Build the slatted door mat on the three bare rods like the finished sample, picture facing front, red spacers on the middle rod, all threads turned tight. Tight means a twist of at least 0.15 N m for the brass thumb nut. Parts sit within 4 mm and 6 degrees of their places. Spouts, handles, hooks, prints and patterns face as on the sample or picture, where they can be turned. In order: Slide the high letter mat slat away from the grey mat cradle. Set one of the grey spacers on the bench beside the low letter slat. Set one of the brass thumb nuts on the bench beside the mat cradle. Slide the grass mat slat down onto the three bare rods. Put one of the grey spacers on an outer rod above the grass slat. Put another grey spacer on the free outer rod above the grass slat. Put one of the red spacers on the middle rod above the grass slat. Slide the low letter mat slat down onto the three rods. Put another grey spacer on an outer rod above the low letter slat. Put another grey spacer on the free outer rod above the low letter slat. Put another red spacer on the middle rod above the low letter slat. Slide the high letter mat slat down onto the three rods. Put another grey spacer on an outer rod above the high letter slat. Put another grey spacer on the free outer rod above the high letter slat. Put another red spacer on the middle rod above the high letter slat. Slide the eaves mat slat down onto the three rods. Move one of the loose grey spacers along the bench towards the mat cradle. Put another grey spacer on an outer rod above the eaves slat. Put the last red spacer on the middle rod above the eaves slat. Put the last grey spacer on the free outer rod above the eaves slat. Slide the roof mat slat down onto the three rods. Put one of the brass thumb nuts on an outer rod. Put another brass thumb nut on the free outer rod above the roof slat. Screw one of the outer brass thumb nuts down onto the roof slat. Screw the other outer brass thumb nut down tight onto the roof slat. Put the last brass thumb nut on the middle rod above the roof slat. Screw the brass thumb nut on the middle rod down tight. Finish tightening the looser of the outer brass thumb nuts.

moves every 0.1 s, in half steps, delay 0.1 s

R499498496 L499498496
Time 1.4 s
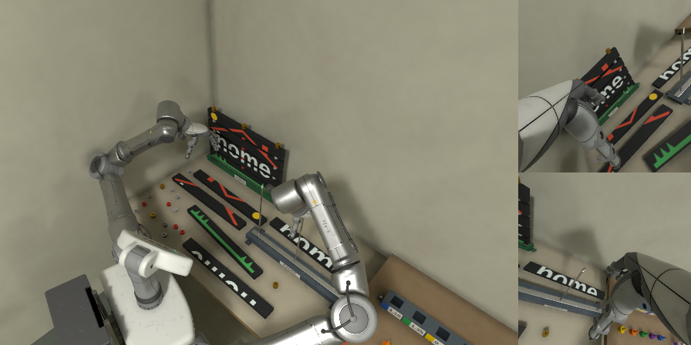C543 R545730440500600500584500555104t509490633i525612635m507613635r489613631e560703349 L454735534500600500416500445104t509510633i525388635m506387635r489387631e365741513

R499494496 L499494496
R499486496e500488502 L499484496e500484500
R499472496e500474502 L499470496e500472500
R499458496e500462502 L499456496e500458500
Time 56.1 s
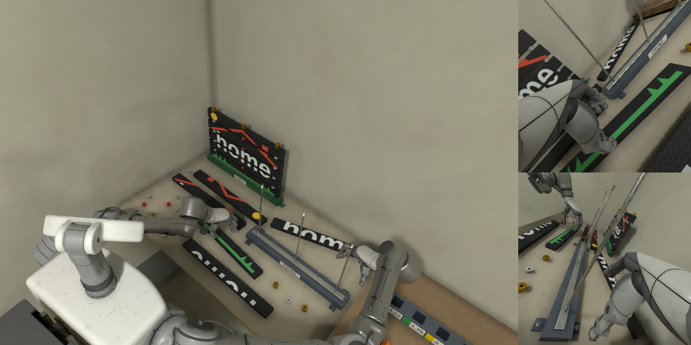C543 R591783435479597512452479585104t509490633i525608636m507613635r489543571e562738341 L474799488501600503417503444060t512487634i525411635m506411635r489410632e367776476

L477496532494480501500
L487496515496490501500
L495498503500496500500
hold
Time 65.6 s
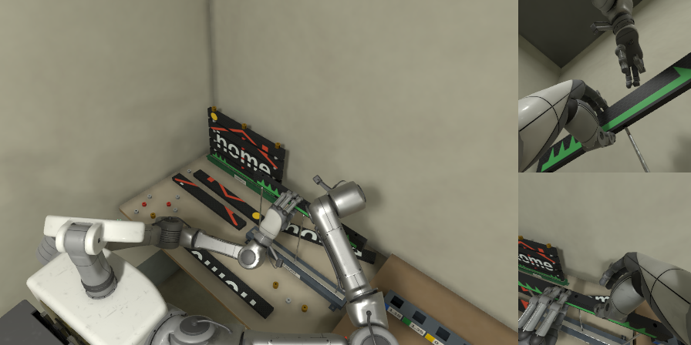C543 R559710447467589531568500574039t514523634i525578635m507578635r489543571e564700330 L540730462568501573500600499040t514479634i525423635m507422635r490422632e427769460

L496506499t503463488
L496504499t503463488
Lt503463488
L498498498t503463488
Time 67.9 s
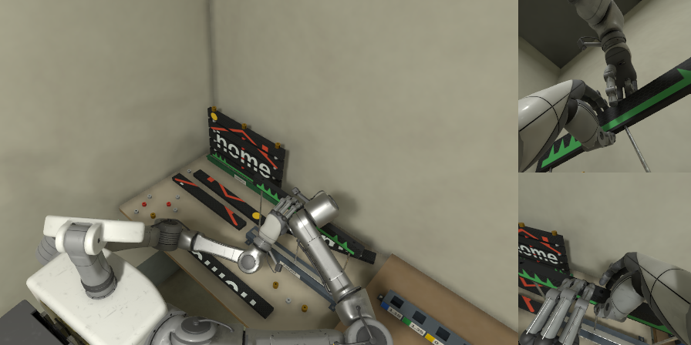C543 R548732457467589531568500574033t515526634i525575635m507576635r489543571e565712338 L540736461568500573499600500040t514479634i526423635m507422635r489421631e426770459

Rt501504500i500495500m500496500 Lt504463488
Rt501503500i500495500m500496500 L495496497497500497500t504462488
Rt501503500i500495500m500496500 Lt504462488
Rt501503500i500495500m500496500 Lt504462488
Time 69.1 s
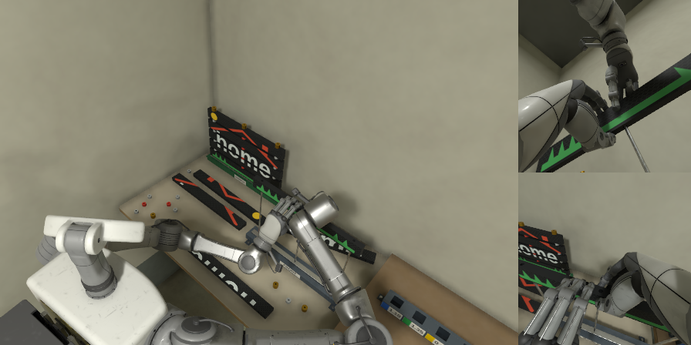C543 R548733457467589531568500573015t516535634i526565636m506565635r489543569e565712338 L540736462568500573500600499043t513481634i525422636m507421635r489421631e426771459

Rt504534485i496480492r500500497 L498498498t500499500i500499500m500499500r500498500
Rt504534485r500500497 L498498498t500501500i500497500m500497500r500496500
Rt504534485r500501497 Lt499504500i500494500m500493500r500493500
Rt503534485r500501497 Lt499507500i500491500m500491500r500491500
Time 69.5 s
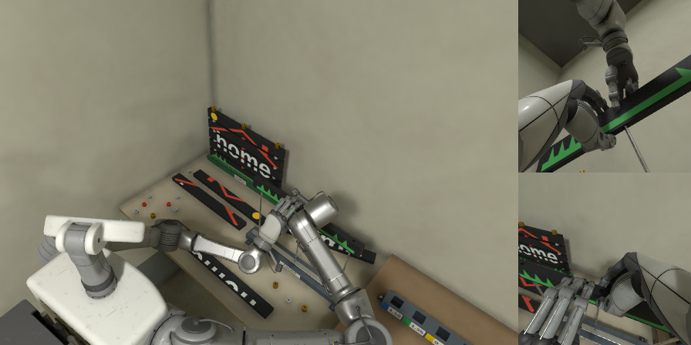C543 R548733457467589531568500574014t516535634i525565636m507565635r489543565e565712338 L540736461568501573500600499047t513483634i525420636m507419635r489418631e426771459

Rt503534485r500501497 Lr500494500
Rt503534485r500501497 Lt500502500
Rt503534485
Rt503534485r500501498 L495498497
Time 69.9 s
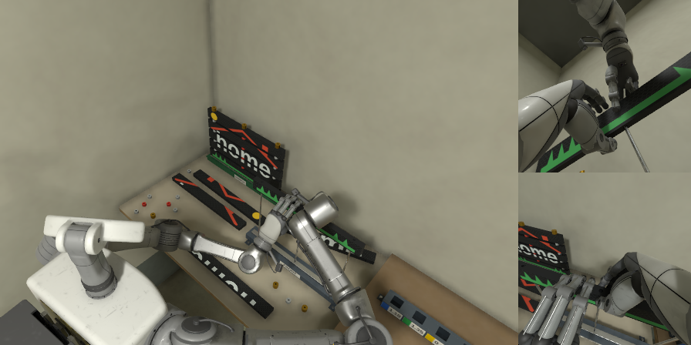C543 R548733457467589531568500574014t516535634i525565636m507565635r489545562e565712338 L540736462568500573500600499061t512488634i525412636m507411635r489411631e426771459

Rt503534485r500502499 L488498491t500499500
Rt503534485 L479498480
Rt503534485 L469498472
Rt503534485 L466496469
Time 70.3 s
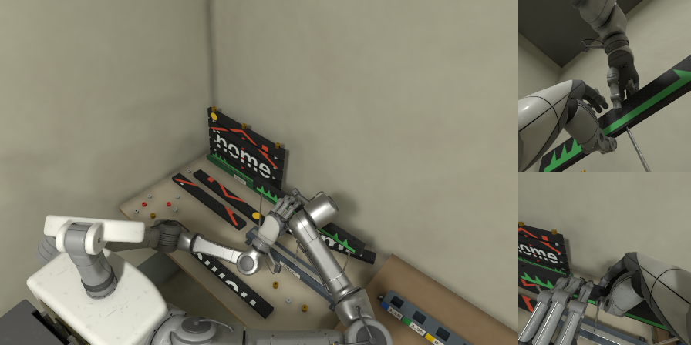C543 R548733457467589531568500574014t516535634i525565636m507565635r489547560e565712338 L538736459568501573500600499060t512487634i525412636m507411635r489411631e424773458

Rt503534485 L477498479
Rt503534485
Rt502534485 L498498498
Rt502534485
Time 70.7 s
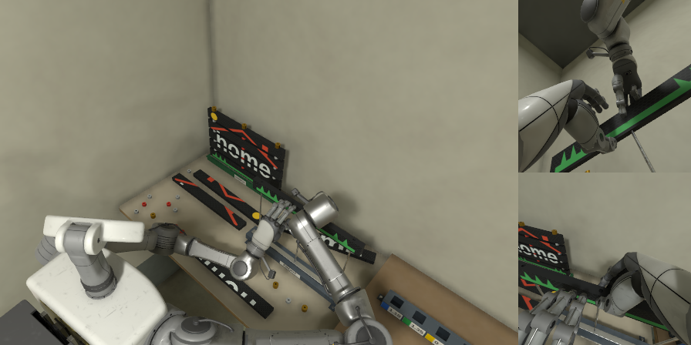C543 R548733457467589531568500574014t516535634i525565636m507565635r489547560e565712338 L534736455568501573500600499060t512487634i525412636m507411635r489411631e423774457

Rt502534485 L496498499
Rt502534485 L489498496
R495498497502500502500t502534485 L479498497
R495500497504500501500t502534485 L467498508e479502517
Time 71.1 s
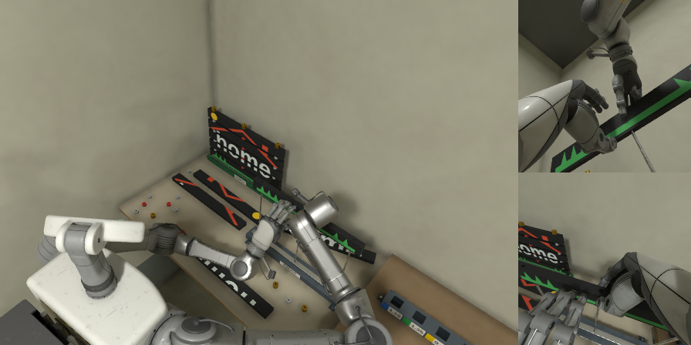C543 R548733457466589531568500574014t516535634i525565636m507565635r489547560e565713338 L533736455568501573500600499060t512487634i525412636m507411635r489411631e422775458

R495502497t502534485 L459496518e469500526
R496502499502500500500t502534485 L453496529
R496502499t502534485 L453498537
R498508498t502534485 L464498531
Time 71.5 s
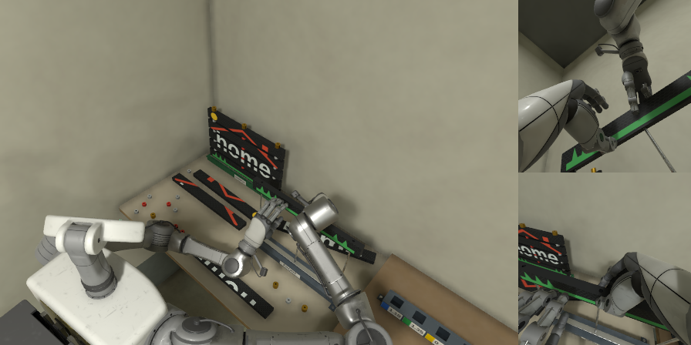C543 R548734457466588533568499574014t516535634i525565636m507565635r489547560e565714336 L525736459568501573500600499060t512487634i525412636m507411635r489411631e413776463

R498516498t502534485 L476498520
R498538498t501534485 L488498509
R498558498t501534485
R498570498t501534485 L496498499
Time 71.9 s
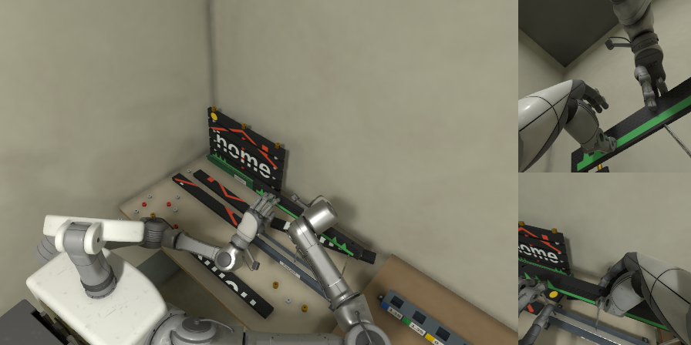C543 R548742457466588533568499574014t516535634i525565636m507565635r489547560e565718335 L521736463568501573500600499060t512487634i525412636m507411635r489411631e410776465

R498576498t501534485
R496580499t501534485e495546495
R496582499t501534485e493548497
R498580498t501534485e492548500
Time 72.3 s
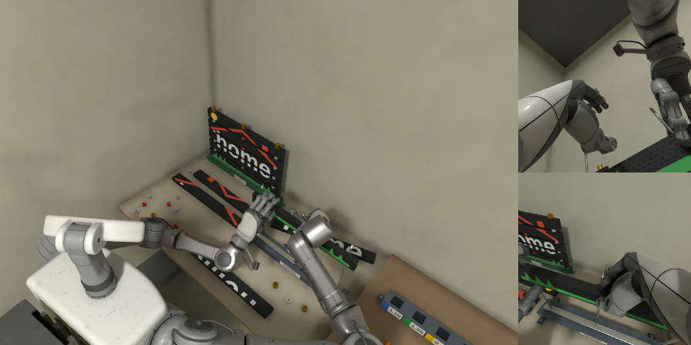C543 R548757457466588533568499574014t516535634i525565636m507565635r489547560e564728334 L521736463568500573500600499060t512487634i525412636m507411635r489411631e410776465

R498580498t501534485e491550496
R498580500t501534485e489550498
R498580500t501534485
R496580499t501534485
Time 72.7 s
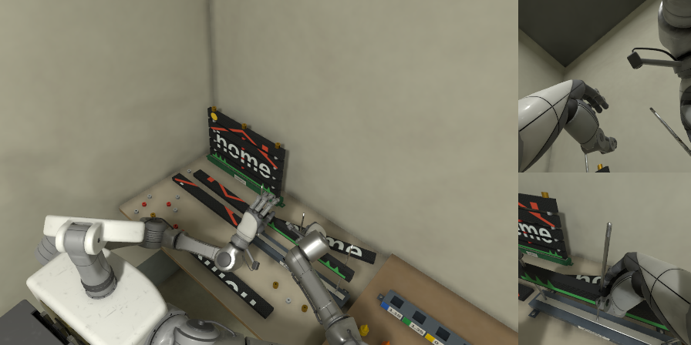C543 R548777457466588532568499574014t516535634i525565636m507565635r489547560e562738333 L521736463568501573500600499060t512487634i525412636m507411635r489411631e410776465

R496578499t500534485
R498576498t500534485
R498568498t500534485
R498554498t500534485
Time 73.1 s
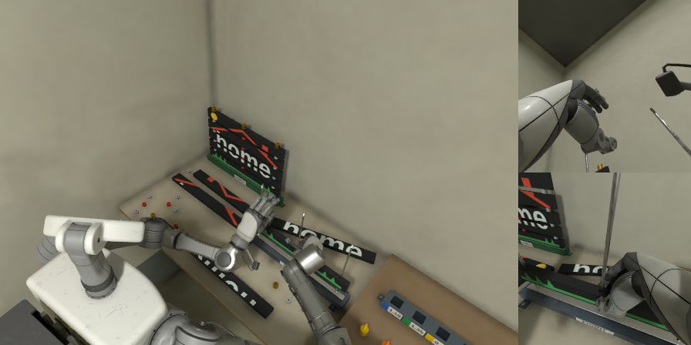C543 R548793457466588532568499574014t516535634i525565636m507565635r489547560e558749333 L521736463568501573500600499060t512487634i525412636m507411635r489411631e410776465

R498538498t500534485
R498520498t500534485
R498508498t500534485
Rt500534485
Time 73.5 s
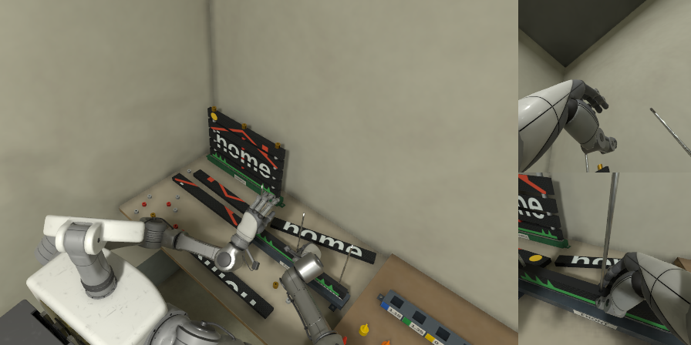C543 R548799457466588533568499574014t516535634i525565636m507565635r489547560e557752333 L521736463568500573500600499060t512487634i525412636m507411635r489411631e410776465

Rt500534485
R498498500t500534485
Rt500534485i498481492
Rt499534485m499485493
Rt499534484
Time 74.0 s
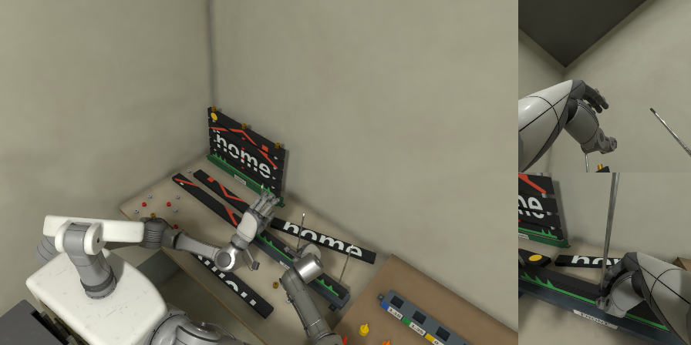C543 R548799457466588533568499574014t516535634i526565636m507565635r489547560e557753333 L521736463568500573500600499060t512487634i525412636m507411635r489411631e410776465

Rt499534485i496482493 Li499498500m500501500
Rt499534485 Lt499505501i498492501m499511497r499507498
Rt499534485i496481493 Lt498513501i495485501m498532479r499526488
Rt499534485 Lt497519500i494484500m499538458r500544463
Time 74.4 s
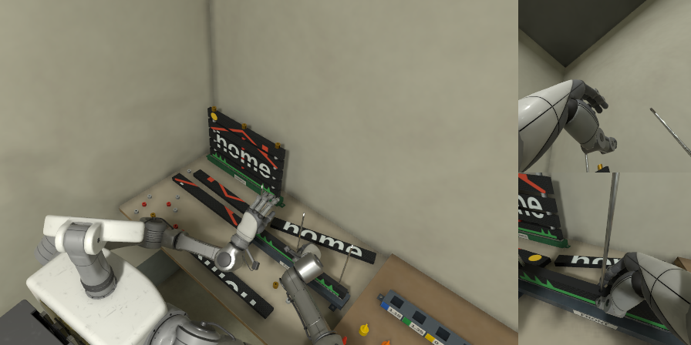C543 R548799457466588533568499574014t516535634i527565636m506565635r489547560e557753333 L521736463568500573500600499062t511493635i523403637m505426629r488421628e410776465

Rt499534485 Lt497517498i493485498m501527453r501536448
Rt499534485 Lr502518459
Rt499534485 Lm501501488r501503480
Rt499534485i495481492 Lm501500495r500499492
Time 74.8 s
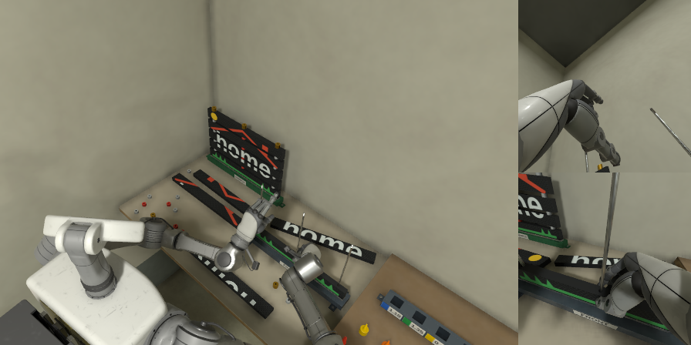C543 R548799457466588533568499573014t516535634i527565636m506565635r489547560e557753333 L521736463568500573500600499072t509509633i516390635m506453583r489458577e410776465

Rt499534485 Lr500499495
Rt499518494i498490497m500492497 L489502505498498498500t501495501i500503501
Rt500501500i501500500m500499500 L473510514493492495500t501491501i500506501
Rt500499500i501501500m500501500 L452520525486486491500t502489500i500509500e477524489
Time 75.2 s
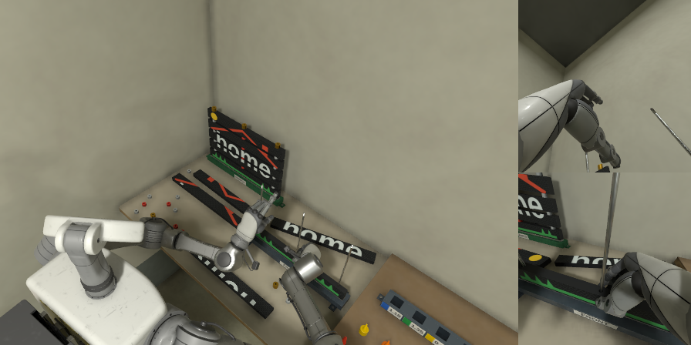C543 R548799457466588533568499574015t516535634i526565636m506565635r489547560e557753333 L520736464567501574501600498069t509507634i516392635m507453580r489457571e409778464

Ri501501500 L434530536479482488500t502490500i500510500e467534481
Rt500500499m500501500 L420538545474478485500t502491499i500509499e459540474
R498496498i500501500m500501500 L413540549472476484500t502491496i500509496e456542471
R499490496t499496500i500505500m500505500 L411542549472474484500t502490492i500510492e458542471
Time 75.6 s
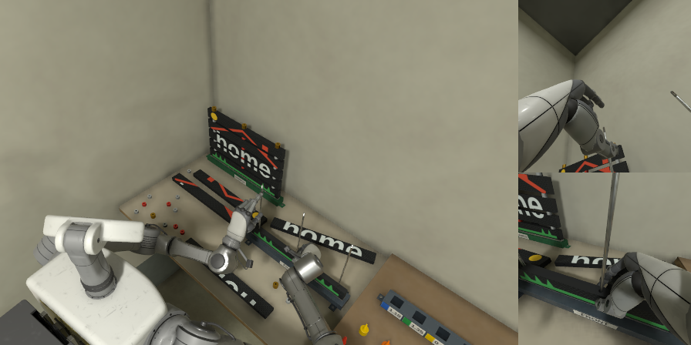C543 R548799457466588533568499574019t516532634i527567636m506568635r489547560e557752333 L503745474556509582513597480046t512492633i516407635m507453580r489457571e400785460

R505480493t499492500i500510499m500509500r500498505e507482496 L411542551472474484500t503490490i500510490e460538468
R508468488t499492500i499509499m500509500e512472491 L411540551472474484500t502490492i500509492e460534468
R511458485m500505500r500499506e513464487 L411540551472474484500t502490496i501509496e462530468
R513458485t500499500i499501500r500499506 L411540551472472484500t501492499i501510499e464530469
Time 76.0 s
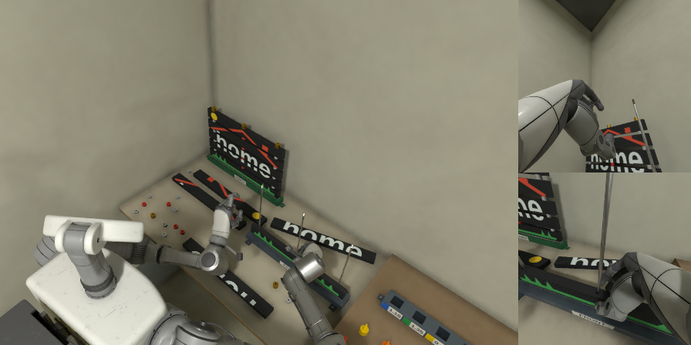C543 R550795455466588533568499574035t514525634i526576635m506576635r489545565e559747330 L487753483544520587526590466028t515480623i516418624m507453580r489457571e391793454

R510466490 L411540551472472484500i501506500e467526471
R505482493r500499504 L412540553472474484500i500504500e467524471
Rr500499502 L412542553472474484500t500497500e467520473
R498496498 L410540554472474484500t499506500i500502499e472526457
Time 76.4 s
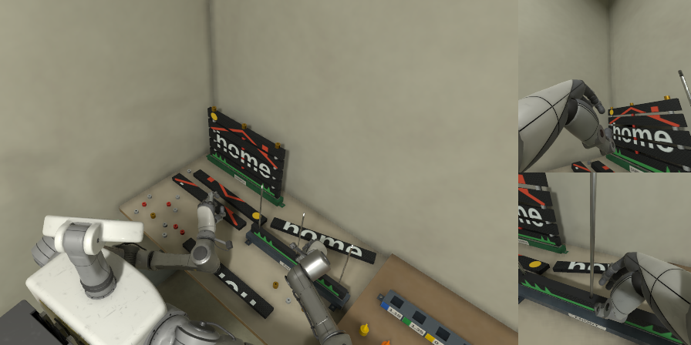C543 R552789453466588533568499574036t514525634i526577635m506577635r489544571e560743329 L469762494532534589543578455019t516474623i517426624m507453580r489457571e383798448

L410540554472474484500t500500499i501505498m500500499r500500498e479530445
L410540554472474484500t500497500i500501500m499500500r500499500e483524455
L410540554472472484500t501495500r500500501e483514471
L410540554472472486500m500500501r500500501e486508483
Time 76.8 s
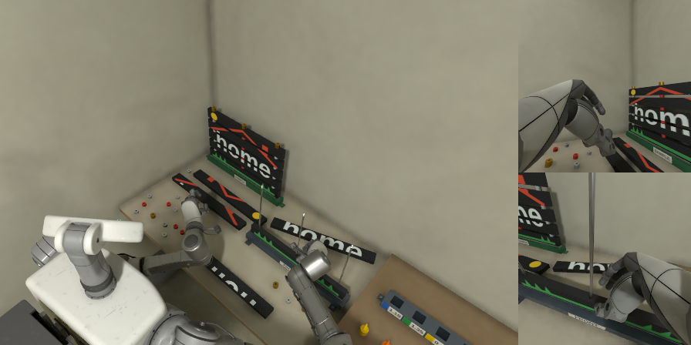C543 R552789453466588533568499574036t514525634i526577635m506577635r489543571e560743329 L450771505521549585560562449016t516473622i518429623m507453579r489456571e377803439

L410542554472474486500i500499500e487506487
L410540554472474484500e490504490
L410540554472474484500e493502495
L410540554472474484500e496500501
